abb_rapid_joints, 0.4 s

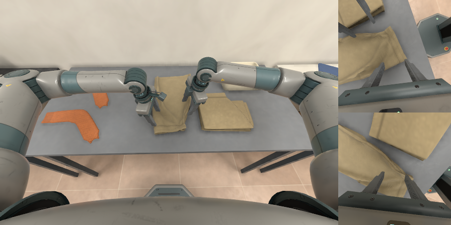R joints 74 35 -85 113 -109 81 -29, 564 -97 912, 11 16 -98, -95 -27 -15, 75. L joints 75 33 -89 122 70 -80 -13, 501 67 909, 9 -17 -98, -97 19 -12, 73. Torso joints 757. Base. Head 0 54. Camera 129 0 1472, 58 0 -82, 0 -100 0
T_ROB_R: MoveAbsJ [73.7,35.1,-85.2,113.1,-108.8,80.7,-28.9], vmax, fine, tool0;
T_ROB_R: g_MoveTo 74.7;
T_ROB_L: MoveAbsJ [74.6,33.4,-89.3,121.8,70.0,-79.9,-13.1], vmax, fine, tool0;
T_ROB_L: g_MoveTo 73.3;
Set_torso [756.9];
Set_base [0.0,0.0,0.0];
Set_head [-0.1,54.5];

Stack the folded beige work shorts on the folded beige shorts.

T_ROB_R: MoveAbsJ [70.1,35.2,-85.2,118.8,-110.2,79.3,-15.5], vmax, fine, tool0;
T_ROB_R: g_MoveTo 76.0;
T_ROB_L: MoveAbsJ [71.6,33.8,-87.7,121.5,69.0,-81.0,2.8], vmax, fine, tool0;
T_ROB_L: g_MoveTo 76.3;
Set_torso [758.5];
Set_head [0.0,54.3];
